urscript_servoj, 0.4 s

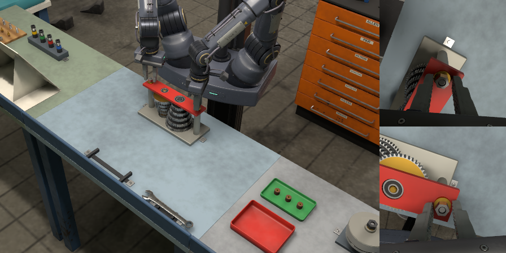R joints -28 13 -10 127 -23 50 24, 325 -152 162, 0 0 -100, 16 -99 0, 26. L joints -26 26 -1 112 -22 53 -40, 383 81 163, 0 0 -100, 99 16 0, 26. Torso joints 576. Base. Camera 1572 600 1246, -67 -31 -68, -44 90 3
servoj([-0.4875, 0.2216, -0.1825, 2.2099, -0.3949, 0.8640, 0.4232]) # right
rq_move(195) # right
servoj([-0.4551, 0.4534, -0.0126, 1.9590, -0.3891, 0.9204, -0.6951]) # left
rq_move(195) # left
set_torso([0.576])
set_base([0.000, 0.000, 0.0000])

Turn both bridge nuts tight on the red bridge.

servoj([-0.3691, 0.2198, -0.0527, 2.2079, -0.4283, 0.8730, -0.4426]) # right
servoj([-0.6084, 0.4668, -0.1989, 1.9549, -0.2964, 0.9011, 0.1091]) # left
set_base([0.000, 0.000, -0.0002])
